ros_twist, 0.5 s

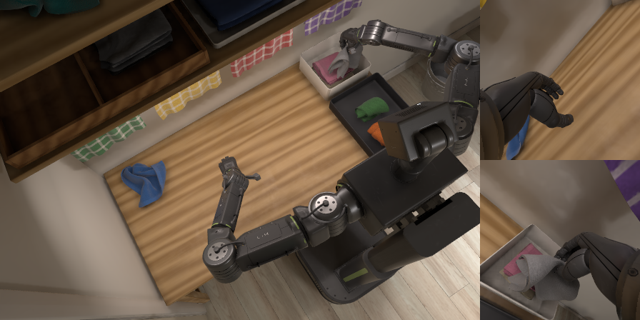R 604 -295 1018, 0 0 -100, 100 -1 0, 5, tips 8 32 103, 18 49 105, 3 51 106, -11 48 103, -24 45 92. L 440 329 938, 7 -2 -100, -98 21 -7, 41, tips 12 -13 104, 18 -67 105, 3 -67 105, -11 -68 103, -24 -69 92. Base. Camera -59 452 2288, 36 -11 -93, -52 -85 -10

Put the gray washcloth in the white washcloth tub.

right_twist: {linear: {x: -0.016, y: 0.001, z: -0.068}, angular: {x: 0.00, y: 0.00, z: 0.00}}
right_gripper: {position: 0.000}
right_thumb: {thumb_x: 0.000, thumb_y: 0.000, thumb_z: 0.000}
right_index: {index_x: 0.000, index_y: 0.000, index_z: 0.000}
right_middle: {middle_x: 0.000, middle_y: 0.000, middle_z: 0.000}
right_ring: {ring_x: 0.000, ring_y: 0.000, ring_z: 0.000}
right_little: {little_x: 0.000, little_y: 0.000, little_z: 0.000}
left_twist: {linear: {x: 0.000, y: 0.000, z: 0.000}, angular: {x: 0.00, y: 0.00, z: 0.00}}
left_gripper: {position: 0.042}
left_thumb: {thumb_x: 0.000, thumb_y: 0.000, thumb_z: 0.000}
left_index: {index_x: 0.000, index_y: 0.000, index_z: 0.000}
left_middle: {middle_x: 0.000, middle_y: 0.000, middle_z: 0.000}
left_ring: {ring_x: 0.000, ring_y: 0.000, ring_z: 0.000}
left_little: {little_x: 0.000, little_y: 0.000, little_z: 0.000}
cmd_vel: {linear: {x: 0.000, y: 0.000}, angular: {z: 0.000}}
